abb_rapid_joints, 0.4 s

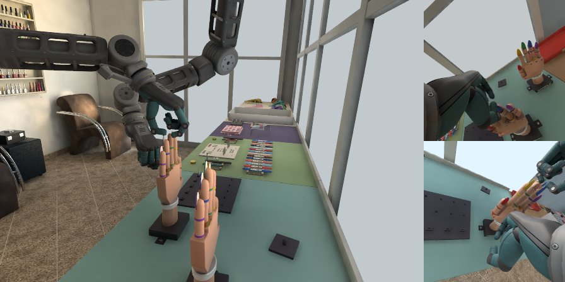R joints 25 22 -90 92 58 -81 -108, 147 -38 131, 8 0 -100, -100 -4 -8, 6, tips 18 32 106, 18 62 108, 7 43 75, -10 40 66. L joints 29 29 -106 124 49 -59 -47, 1 -22 260, -4 -4 -100, 80 60 -5, 2, tips 18 -36 102, 18 -62 108, 6 -43 74, -10 -40 66. Torso joints 676. Camera -503 283 425, 72 -63 -28, -66 -75 2
T_ROB_R: MoveAbsJ [24.7,21.7,-89.7,92.2,58.2,-81.2,-108.3], vmax, fine, tool0;
T_ROB_R: g_MoveTo 6.1;
T_ROB_R: Set_thumb [17.5,31.5,106.1];
T_ROB_R: Set_index [18.0,62.1,107.6];
T_ROB_R: Set_middle [6.6,43.2,74.6];
T_ROB_R: Set_ring [-10.0,40.4,65.7];
T_ROB_L: MoveAbsJ [28.8,28.8,-105.6,123.8,48.5,-58.9,-47.3], vmax, fine, tool0;
T_ROB_L: g_MoveTo 1.9;
T_ROB_L: Set_thumb [17.5,-35.8,102.2];
T_ROB_L: Set_index [18.0,-62.2,108.1];
T_ROB_L: Set_middle [6.3,-43.1,73.9];
T_ROB_L: Set_ring [-9.9,-40.5,65.8];
Set_torso [676.2];

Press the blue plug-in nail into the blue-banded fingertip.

T_ROB_R: MoveAbsJ [24.8,21.7,-89.7,92.3,58.2,-81.3,-108.2], vmax, fine, tool0;
T_ROB_R: g_MoveTo 6.0;
T_ROB_R: Set_thumb [17.6,31.4,106.1];
T_ROB_R: Set_index [18.2,61.5,107.6];
T_ROB_R: Set_middle [6.6,43.2,74.7];
T_ROB_R: Set_ring [-10.0,40.4,65.8];
T_ROB_L: MoveAbsJ [28.4,27.9,-105.6,124.6,47.6,-60.1,-45.7], vmax, fine, tool0;
T_ROB_L: g_MoveTo 10.4;
T_ROB_L: Set_thumb [17.9,-27.1,110.6];
T_ROB_L: Set_middle [6.3,-43.2,74.1];
T_ROB_L: Set_ring [-9.9,-40.0,65.3];
